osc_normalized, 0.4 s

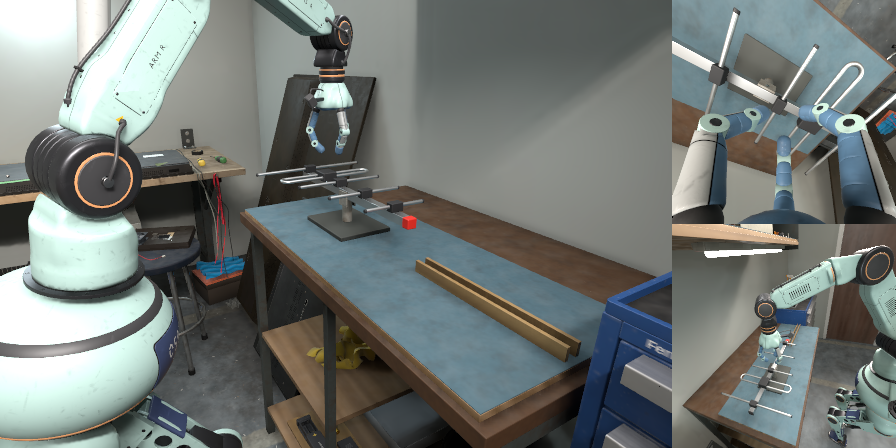R 398 352 211, 1 1 -100, -32 95 0, 40, tips 0 -27 146, 24 14 147, -24 14 146. Base. Camera 215 -677 396, 17 92 -35, 98 -18 0

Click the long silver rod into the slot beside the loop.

[-0.364, -0.130, 0.220, -0.009, 0.006, 0.001, 0.44, 0.000, 0.000, 0.000, 0.000, 0.000, 0.000, 0.000, 0.000, 0.000, 0.000, 0.000, 0.000]
